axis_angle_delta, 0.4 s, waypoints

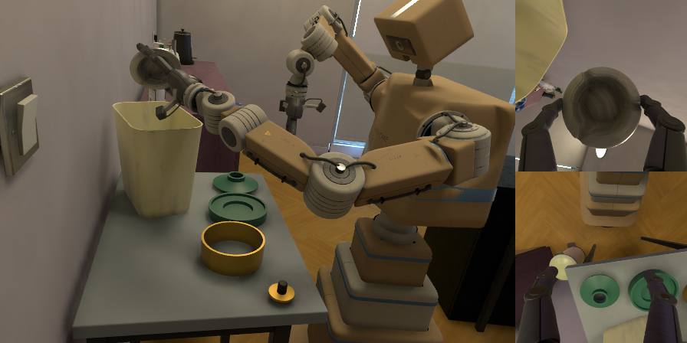R 341 -60 141, 0 0 -100, 0 100 0, 126, tips 0 -74 146, 0 74 147. L 686 84 343, 70 -69 18, 34 55 76, 110, tips 0 65 146, 0 -62 147. Base. Camera 459 1015 503, -3 -92 -38, -99 -1 10

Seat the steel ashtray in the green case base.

right position: 0.0 0.0 0.0
left position: -5.7 1.0 0.1; rotation: 0.98 -0.21 -0.01 27.7; gripper: 9.6; thumb: 0.0 -1.0 0.2; index: 0.0 1.5 0.2
